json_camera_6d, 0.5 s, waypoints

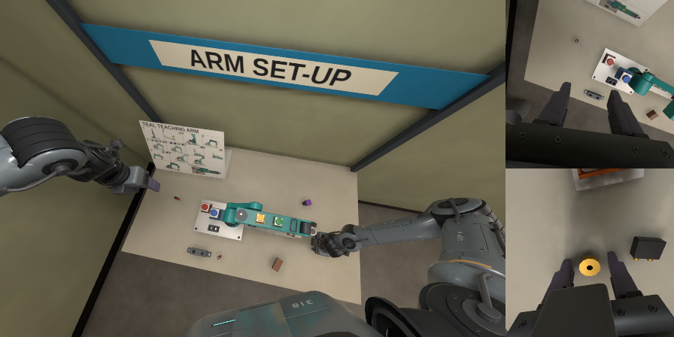R 313 373 852, 0 36 93, 18 -92 35, 52. L -344 60 547, 0 37 93, 100 -4 1, 55. Base. Camera 1704, 0 -36 -93
{"right": {"position": [0.313, 0.373, 0.852], "rotation": [-0.983, -0.171, 0.068, 0.184, -0.917, 0.353], "gripper": 0.052}, "left": {"position": [-0.344, 0.060, 0.547], "rotation": [-0.040, -0.930, 0.365, 0.999, -0.038, 0.015], "gripper": 0.055}, "base": [0.000, 0.000, 0.000]}

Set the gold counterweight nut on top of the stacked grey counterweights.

{"right": {"position": [0.313, 0.372, 0.852], "rotation": [-0.983, -0.171, 0.068, 0.184, -0.918, 0.353], "gripper": 0.017}, "left": {"position": [-0.344, 0.060, 0.547], "rotation": [-0.040, -0.930, 0.365, 0.999, -0.038, 0.015], "gripper": 0.055}, "base": [0.000, 0.000, 0.000]}
